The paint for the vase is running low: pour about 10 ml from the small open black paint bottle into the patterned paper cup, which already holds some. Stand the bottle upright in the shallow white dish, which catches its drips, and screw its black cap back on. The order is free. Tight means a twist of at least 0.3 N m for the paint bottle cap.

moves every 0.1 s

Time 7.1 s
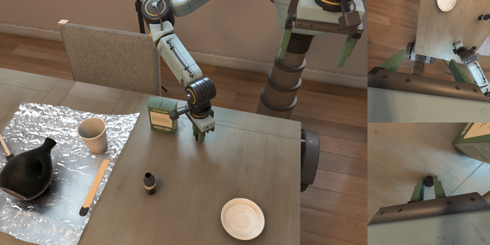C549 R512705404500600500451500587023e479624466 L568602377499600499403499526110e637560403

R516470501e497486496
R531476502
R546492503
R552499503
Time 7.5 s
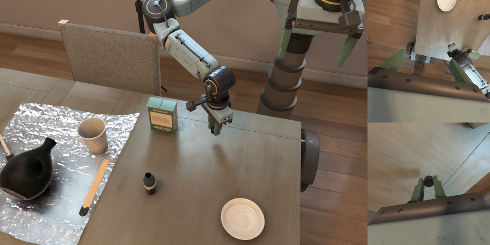C549 R528696405500600500451500587023e480622462 L568602377499600499403499526110e637560403

R551501503
R545503503
R539506503
R526514501
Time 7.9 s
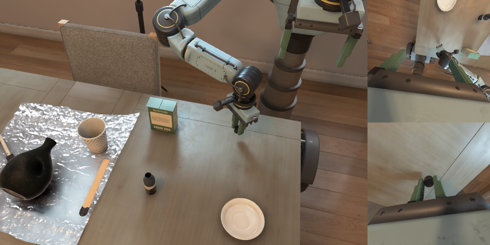C549 R547698406500600500451500587023e488627453 L568602377499600499403499526110e637560403

R513520501
R504517500
R501512500
R500506500
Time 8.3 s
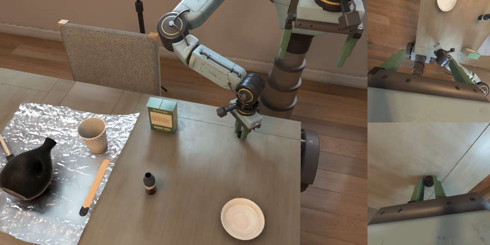C549 R549705407500600500451500587024e491631452 L568602377499600499403499526110e637560403

R500502500500500500521
hold
hold
hold
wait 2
